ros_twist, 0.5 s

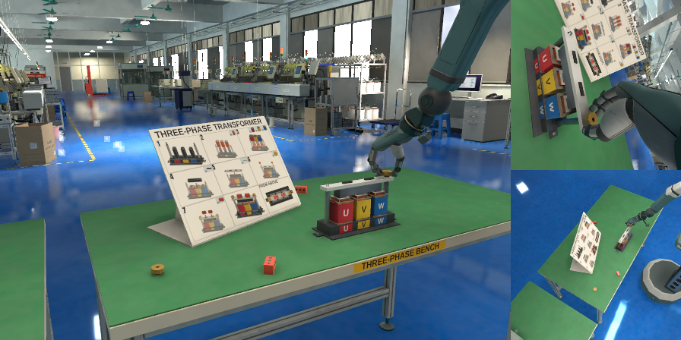R 549 173 148, 22 -23 -95, 74 67 0, 26, tips 15 26 124, 24 69 125, 6 66 125. Base. Camera -404 861 416, 93 -30 -23, -31 -95 -1

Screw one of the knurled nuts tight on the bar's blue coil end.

twist: {linear: {x: 0.000, y: 0.000, z: 0.000}, angular: {x: 0.00, y: 0.00, z: 0.00}}
gripper: {position: 0.007}
thumb: {thumb_x: 0.004, thumb_y: 0.045, thumb_z: -0.015}
index: {index_x: -0.002, index_y: -0.019, index_z: -0.006}
middle: {middle_x: -0.002, middle_y: -0.023, middle_z: -0.009}
cmd_vel: {linear: {x: 0.000, y: 0.000}, angular: {z: 0.000}}
